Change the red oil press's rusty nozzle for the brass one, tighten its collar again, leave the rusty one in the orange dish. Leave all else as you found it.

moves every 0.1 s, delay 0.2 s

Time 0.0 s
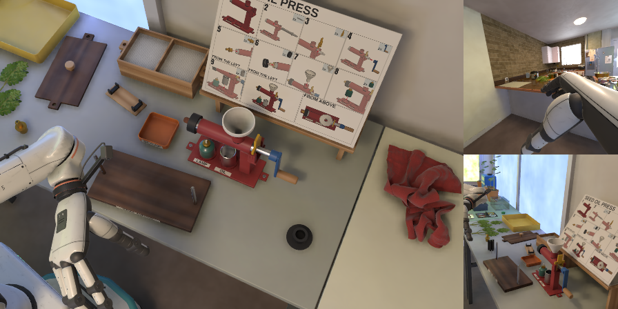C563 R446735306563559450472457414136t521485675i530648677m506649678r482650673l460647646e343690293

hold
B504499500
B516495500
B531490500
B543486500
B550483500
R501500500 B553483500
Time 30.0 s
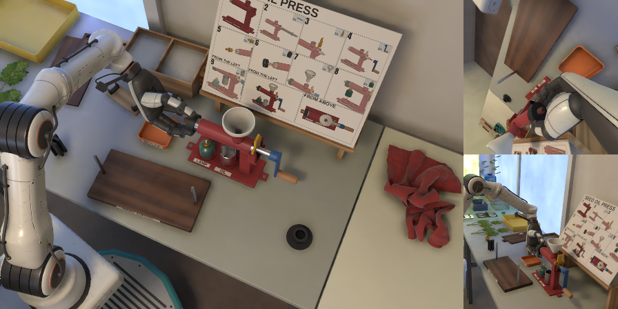C563 R469784426591501459486595472045t523532677i534598678m509599679r486560580l469559572e395708376

R499501501477501509500m500492497
R499501500485501505500t499509498i499496499m500495498
Rt500501500i500499500m500499500r500499500
R499501500501501498500t499499500i500501500m500501500
R499500500509501495500t499499500i500501500m500502500
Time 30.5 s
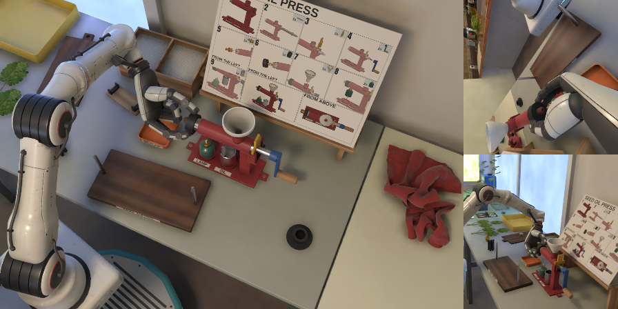C563 R469785426591501459472575441047t524531677i534599678m509600678r485561580l469560572e398718386

R499499499517500491500t499499500i500502500m500502500
R499498498526500487500t499498500i500502500m500503500
R499498498532500485500t499494500i499508500m500507500r500499502l500499502
R500498498534500484500i499506500r500498509l501497507
R500499498535500484500t499498500m500503500l501498505
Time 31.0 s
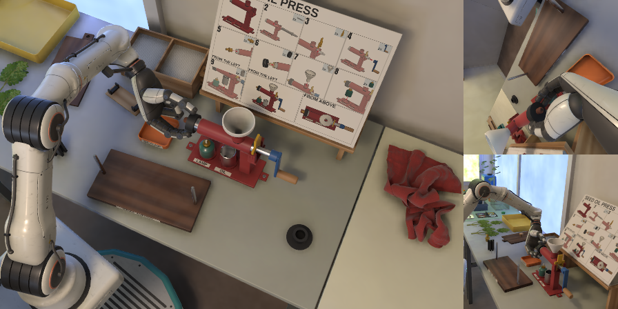C563 R469785427591499458488595473055t523528677i534603678m509604679r486560580l468559573e395709378

R500499497535499485500r500499504l501498507
R500499497533499485500t499501500r500500503l501499506
R500498498532499485500r500500503
R500499498532499486500r500500503
R500499497532499486500r500500503l501500502
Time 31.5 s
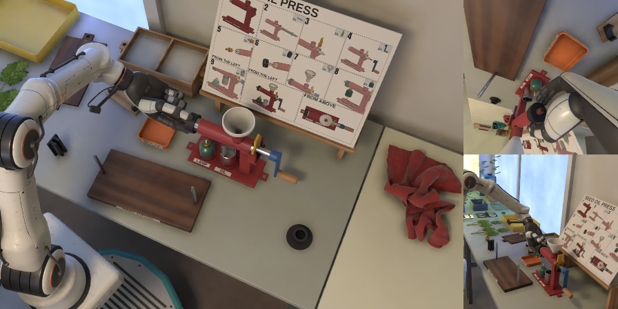C563 R469785427590499457517592535061t522525677i534608678m509607679r486558590l469556583e390698361

R501499497531499485500
R501499498531499485500r500499502
R500499499532499484500
R500499498531500484500t500504500i500496500m499495500
R500499498526500486500t500505500i500491500m499494500
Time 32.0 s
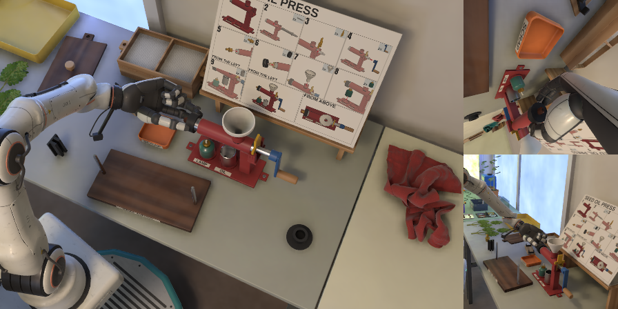C563 R469784427591501458537548579061t522525677i534608678m509607679r486557593l470556585e387695354

R500499499519499489500t500505500i500495500m500494500
R500499499510499494500t500505500i500494500m500494500
R501500499500500499500t500504500i500499500
R501500499491500504500t500501500m500498499
R500499499483500508500t501516496i499493498m500492496r500501498l500500498
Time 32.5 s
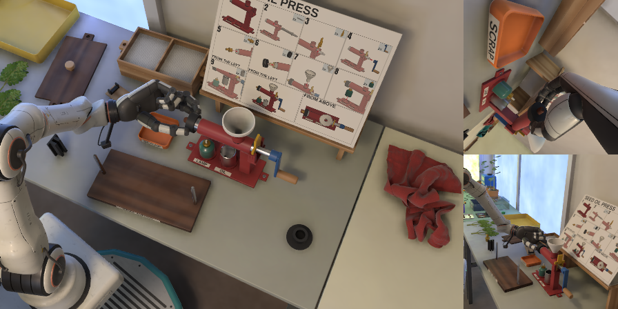C563 R469785427591501459541519590048t522531677i534600678m509600679r486557594l470556585e387696356

R500499499475500512500t502530492i498486496m500486494r500500496l500500496
R500499499470500515500t502534490i498484496m499483494r500500496l501500496
R499499500469500516500t502534490i498484496r500500496l501501496
R499499500470500516500t502535490i498483496m499482494r500500496l501501496
R499499500470500516500t502534490r500501496
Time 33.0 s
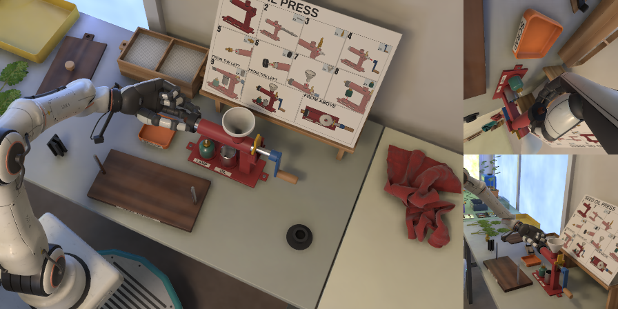C563 R469785426591499458532565569044t522533676i533598677m508599678r486557589l470556580e388695354

R499499500470500515500t502533491i498484497m500484495r500501496l500501497
R499499501469500516500t501529492i499487497m500486495r500501496l500501497
R500499501468500516500t500527493i499488497m500487496r500501496l500501497
R500499501467500516500t500522495i499490498m500489497r500501497l500501497
R499500501467500515500t499520495i499491498m500490497r499502498l500501497
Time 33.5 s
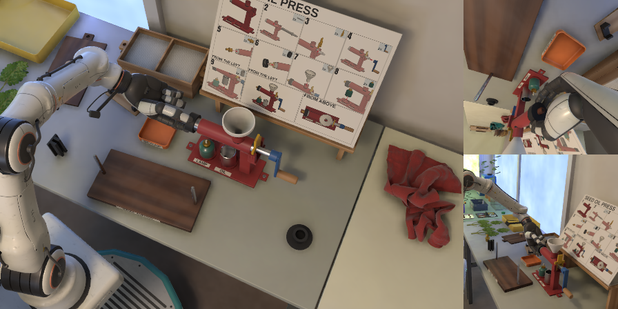C563 R469784426591500459508598517044t522532677i534598678m508598678r486558583l469558575e391700364

R499500501466500516500t499518496i499492498m500491497r499502498l500501498
R500500501466501515500t498517496
R499500501467501514500i499493498m500492497r500502499
R499500501472501512500t498518496i498492498m500491497
R499501501480501508500t498521496i498491498m500490497
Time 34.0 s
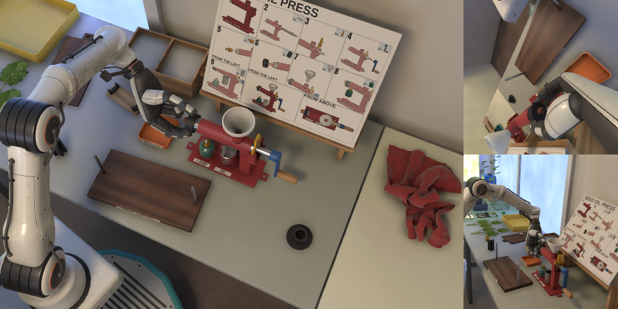C563 R469784426591501459479587456045t523532676i534598678m509599678r486560580l469559572e397712381

R499501500489501503500t498522495i498489498m499489496
R499501500495500500500t498523495
hold
Rt497522495i499490498
Rt497518496i499492498m500491497
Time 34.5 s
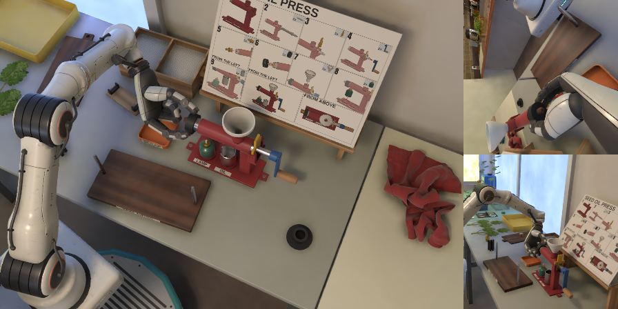C563 R469784426591501459472575440045t523532677i534598678m509599678r486561580l469559572e398718387

R499500500t499508499i499497499m500496499
R499499500501500499500t500499500i499500500m500501500
R499499500506500497500t500499500i500501500
R499499500512500494500t500499500i500502500m500502500
R499499499521500489500t500498500i500502500m500502500
R500499498529500486500t500496500i500505500m500505500r500500501l500500501
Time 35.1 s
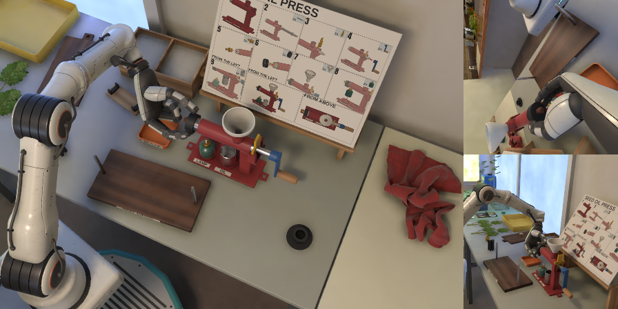C563 R469785427591500458475581447049t524530677i534601678m509601678r486561580l469559572e398716385

R500498497534500485500t499495500i500508500m500506500r500500504l500499502
R500498497534500485500t498497500i500506500r500499506l501497507
R499499498534500485500i500502500r500498505l501498504
R500499498535499484500r500495506l501498507
R500499497534499485500r500496506l501499506
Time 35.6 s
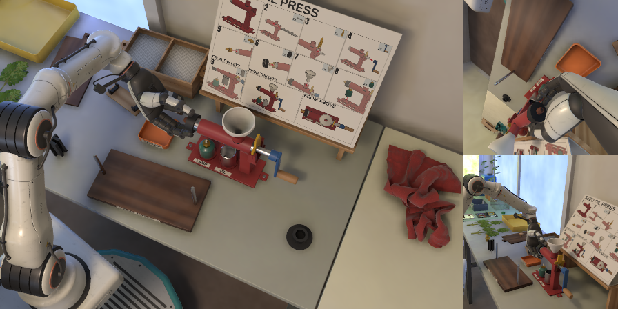C563 R469785427590499457502600503061t522525677i534608678m509607678r486560585l469557578e392703370

R500499497532499486500l501499506
R500499498531499486500r500500503
R500499498531499485500r500501502
R500499498532499485500r500501502
R501499498532499484500
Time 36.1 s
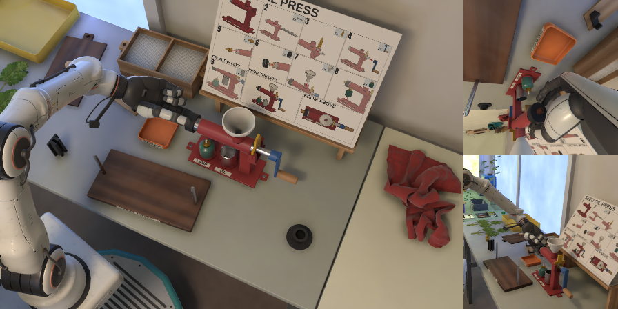C563 R469785427590500457528576559061t522525677i534608678m509607678r486556592l470556584e388696356

R501499498532500484500
R500499498529500485500t499506500i500494500m500494500
R500499499523499487500
R500499499515499491500t500506500i500494500m500494500
R501500499507500496500t500505500i500494500m500494500
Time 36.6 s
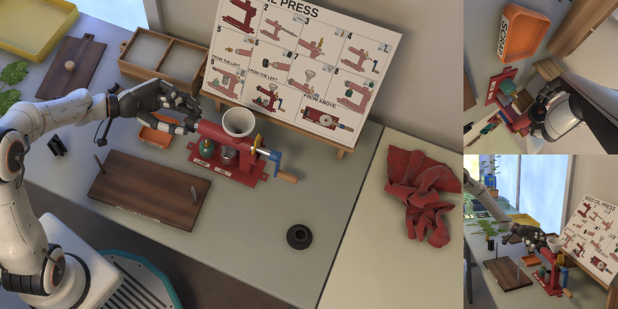C563 R468784427591501458540524588052t521529677i534603678m509603678r486557594l470556585e387695355

R501500499497500501500t501507498i499496499m500496498l500500499
R500500498487500505500t502522495i498491498m499490496r500501497l500500497
R500499498479500509500t504536490i498485496m499485494r500500496l501500496
R500499499473500513500t503537489i498483496m499483494r500500496l501501496
R499499500469500516500m500483494r500500496l501501496
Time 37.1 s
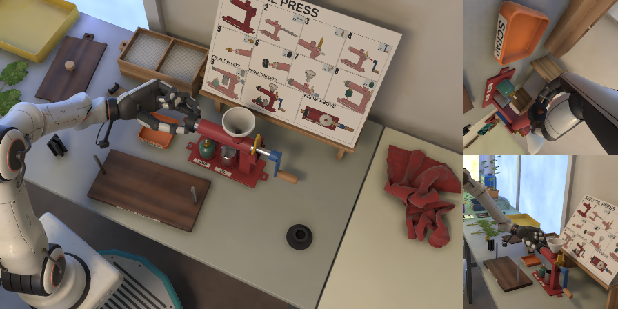C563 R469785427591499458539536585045t521533676i533599678m508600678r486557591l470556582e387695355

R499499500469500516500i498482495m500482494r500500496l501501497
R500499500470500516500t503534490i498483496m500483494r500501496l501501497
R499499500469500516500t502531491i498485496m500484495r500501496l500501497
R499500500469500515500t502528493i499487497m500486496r499501496l500501497
R499500500470500515500t502526493i499488497m500487496r499501496l500501497
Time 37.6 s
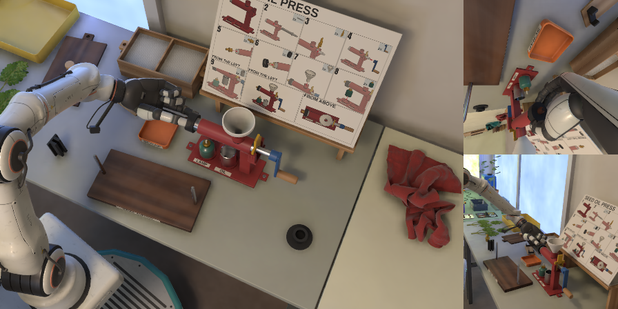C563 R469784426591500459521586546045t521533676i534599678m509599678r487558585l470557576e389696357

R499500500468501516500t501525494i499489498m500488496r499501497l500501497
R499500500467501516500t501523495i498490498r500502498
R499500500466501516500m499489497r500502498l500501499
R499500500465501516500t501522495i498491498m499490497
R499500500466501515500t500521495i499491498r499502499
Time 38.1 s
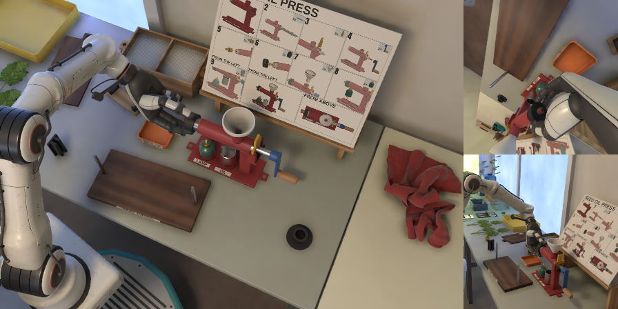C563 R469784427591501459493599487045t522532677i534599678m509599678r486560580l469559573e394705372

R499500500469501514500t499520496
R499500500476501510500t499521495
R499501500483501506500
R499500500491501502500
hold
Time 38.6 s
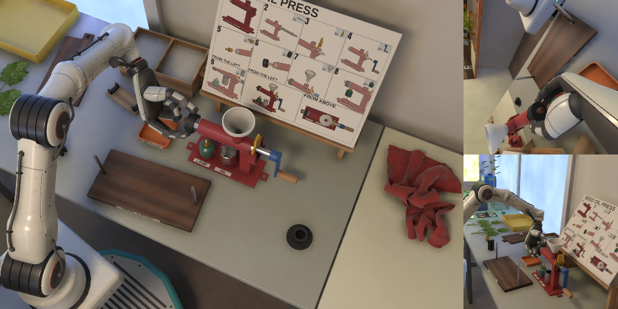C563 R469784427591502459472576442045t522532677i534599678m509599678r485561580l469560572e398717386

R498500499t498522495i498490498
hold
Rt499515497i499493499m500493498
Rt500504500i500498500m500498500
R499500499502500498500t500499500i500501500m500501500
R499500499508500495500t500499500i500502500m500502500
R499499499516500492500t500499500i500502500m500502500
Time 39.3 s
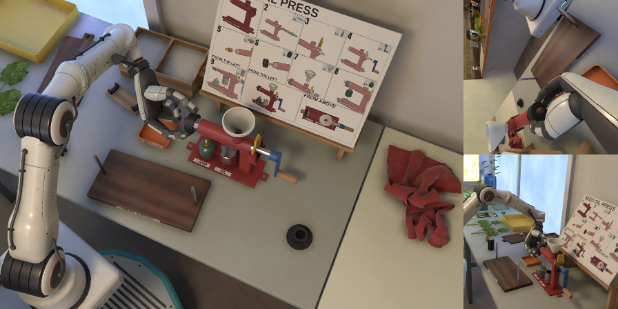C563 R468785427591501458472575440047t523531677i534599678m509599679r485561580l469560572e398718387

R499498498525500488500t500499500i500503500m500503500
R500498498531500485500t500494500i500506500m500507500r500499502l500499502
R500498498534500484500t499496500r500500505l501497507
R500499498534499485500r500498505l500498505
R500499497535499485500r501495506l502497505
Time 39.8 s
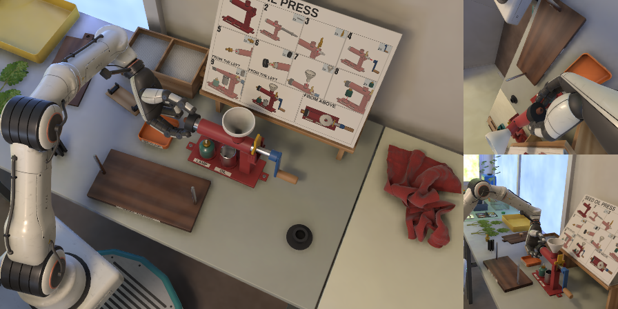C563 R468785427591499458490597476058t522526677i534605678m509606679r485560581l469559574e394707375

R500499497534499485500r500497506l501498504
R500498498534499485500r500498505l501498504
R500499498532499486500
R500499497532499485500r500500503l501500502
R501499497531499485500l501501502
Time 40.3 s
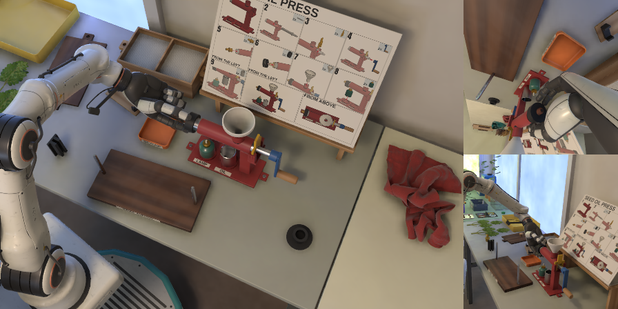C563 R468784427590499457519590538061t522525677i534607678m509608679r486556590l469555582e389697359

R500499498531499485500r500501502
R500499499531499485500r500501502
R501499499532500484500t500504500i500497500m500497500r500500501l500500501
R501499499527500486500t500506500i500494500m500494500
R500500499521499488500t500508500i500492500m500492500
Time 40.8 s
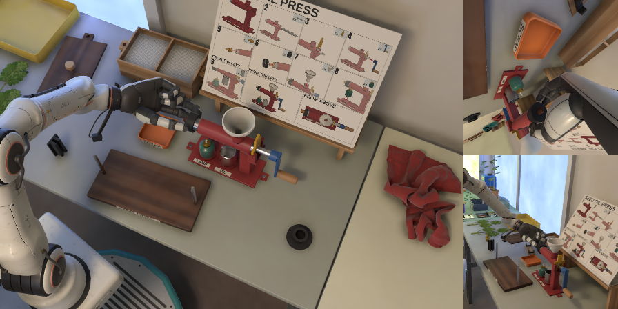C563 R468784427591501458537545581061t522525677i534607678m509608679r486557594l470555584e387695354

R500499499512499493500i500494500
R500499499503500497500t500500499i500494499m500494499
R501499499492500502500t501507498i499496499m500496498l501500499
R500500499484500507500t502522495i498489497m500490496r500501497l501501497
R499499498477500512500t503537490i498484496m500485494r500500496l501501496
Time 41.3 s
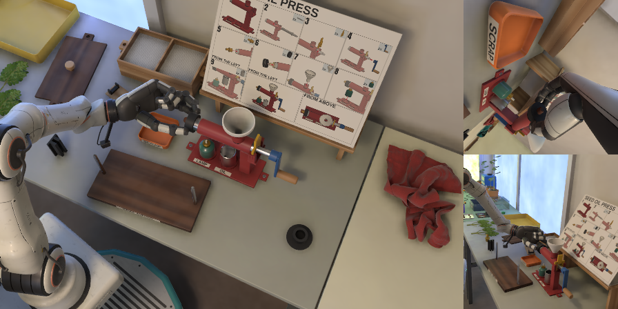C563 R468785427591500458541519589048t521530677i534599678m509600679r486557594l470555585e387696356

R499499499471500515500t503541488i498481495m499482494r500500496l501501496
R499499499469500516500i498480495r500500496l501501496
R499499500469500516500m499481494r500500496
R499499500470500515500m500481493r500501496l500501497
R499499500470500515500r500501496l500501497
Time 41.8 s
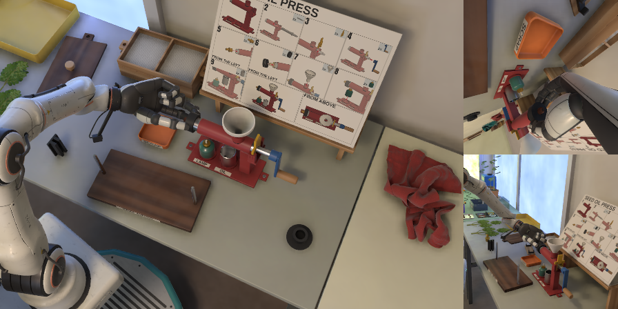C563 R468785427591499458531568566044t521533677i534598678m508599678r486557588l470557579e388695355

R499499500469500516500t504538488i497482495m500482493r500501496l500501497
R499499500468500516500t503537489i497483495m499483494r499501496l500501497
R499500500467501516500t503536489m499484494r499501497l500501497
R499500500467501516500r499501497
R499500500466501516500t503535490i498483496r500502498
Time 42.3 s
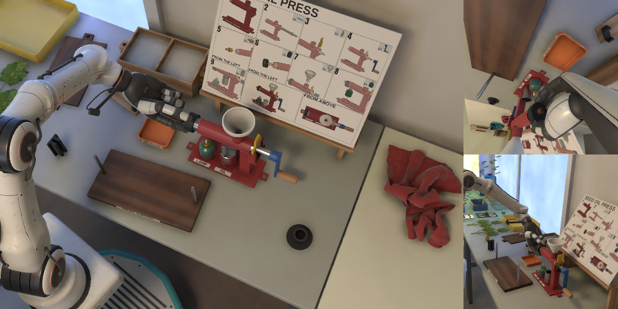C563 R468784427591500459506599514044t522532677i534598678m509599678r486559582l469559574e392701367

R499501500466500516500
R499501500466500515500
R499501500471501513500
R499502500478501509500
R498502500487501504500t500534490m500485495r499501499
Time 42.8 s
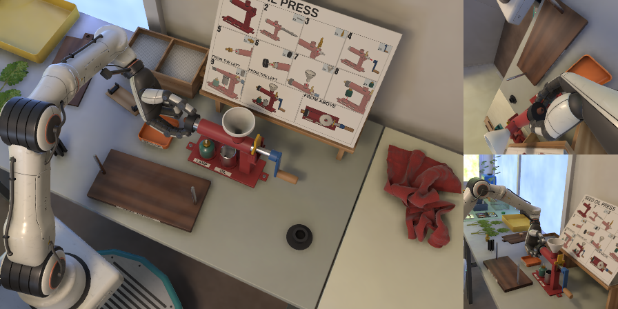C563 R468784427591501459478585453044t523532677i534598678m509598678r486560580l469559573e397714383

R497501500494501501500
R496501501
R495501501t498533491i497484496m499486495
hold
R495501501t498532491m499487495
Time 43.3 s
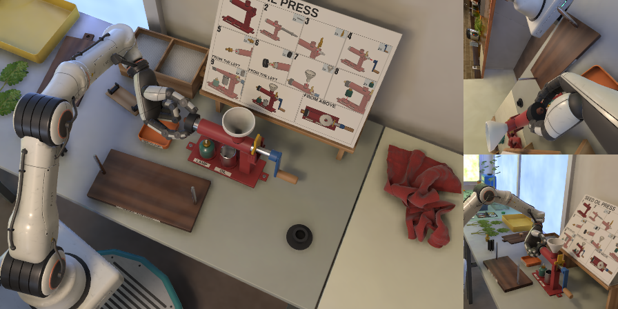C563 R468785427591501458472575440045t524532677i535598678m509598678r485561579l469559573e398718387

R495501501t498532491i498485496m500487495
hold
Rt498531491
R496500500t499515497i499493498m500494498
R498499499501500499500t500499500i499500500m499500500
R499499499505500497500i500501500m500501500
R499499499510500494500t500499500i500502500m500502500
R499499499519500490500t500499500i500502500m500502500
